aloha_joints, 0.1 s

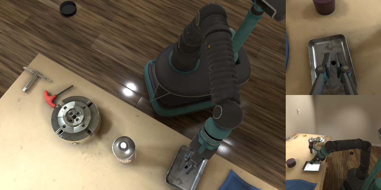R joints -74 15 68 -24 64 -140, 320 600 906, 50 40 -77, 63 -78 0, 9. Torso joints 152. Camera 491 653 1779, -10 -35 -93, -97 25 2
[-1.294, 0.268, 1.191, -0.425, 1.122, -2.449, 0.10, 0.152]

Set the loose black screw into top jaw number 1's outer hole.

[-1.243, 0.230, 1.169, -0.399, 1.183, -2.507, 0.00, 0.152]
